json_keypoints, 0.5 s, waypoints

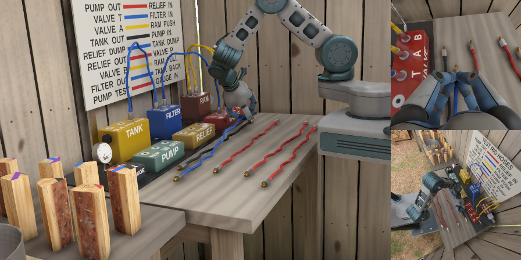R 548 -87 63, 4 -63 -77, -73 51 -45, 6, tips 0 -8 158, 9 0 159, 0 17 155, -17 0 155. Base. Camera -335 1280 445, 62 -74 -26, -78 -63 -7
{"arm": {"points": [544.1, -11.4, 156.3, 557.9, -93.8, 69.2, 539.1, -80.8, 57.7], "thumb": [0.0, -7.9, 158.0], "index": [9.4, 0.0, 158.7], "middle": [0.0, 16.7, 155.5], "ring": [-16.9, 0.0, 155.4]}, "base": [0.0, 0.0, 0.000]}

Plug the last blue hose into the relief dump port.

{"arm": {"points": [570.9, 12.9, 225.6, 567.1, -26.0, 111.7, 557.4, -8.9, 108.0], "thumb": [0.0, 15.1, 142.9], "index": [-24.6, 0.0, 133.6], "middle": [0.0, -10.3, 138.5], "ring": [9.1, 0.0, 138.4]}, "base": [0.1, 0.0, 0.001]}
